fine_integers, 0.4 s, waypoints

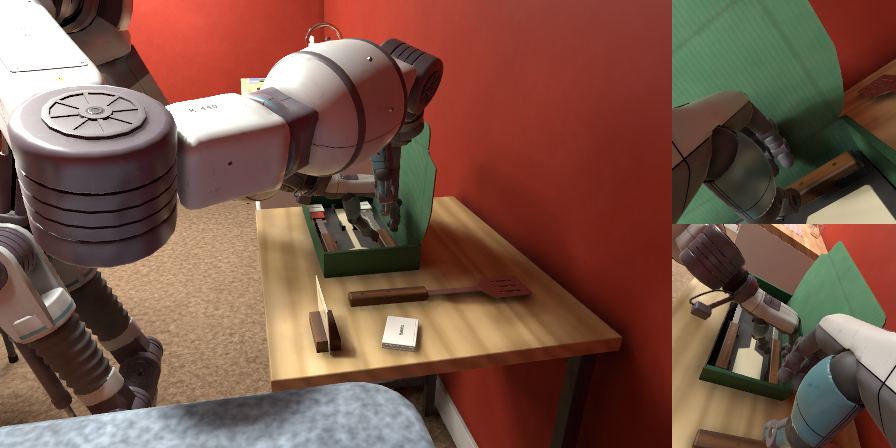R 602 -205 203, 1 1 -100, 27 96 1, 51, tips 22 22 153, 30 93 155, 6 93 154. L 657 -10 59, 47 0 -88, -88 2 -47, 26, tips 22 -31 153, 30 -77 154, 5 -77 155. Base. Camera 367 -1022 502, 16 91 -38, 98 -18 -1
60196,-20505,20305,4220,31067,138,5140,2171,2166,15333,2990,9350,15466,627,9343,15448,65722,-1037,5869,-19217,19635,-4794,2565,2153,-3081,15272,3046,-7704,15437,550,-7667,15454,0,0,0

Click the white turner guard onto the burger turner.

60208,-20516,20215,4248,31064,133,5144,2154,2123,15331,2986,9333,15463,632,9324,15445,62588,-919,11667,-19040,19449,-5049,3492,2141,-2917,15289,3047,-8461,15430,551,-8550,15455,-8,16,-2
